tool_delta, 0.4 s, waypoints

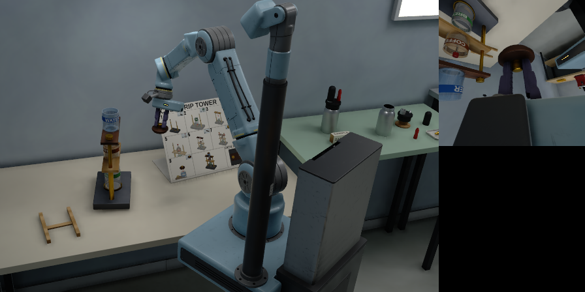R -159 844 1660, -11 93 -35, 95 0 -31, 16. Base. Camera 1159, 3 49 87, 100 -6 0

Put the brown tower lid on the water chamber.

R457365424503500509484 B500500500
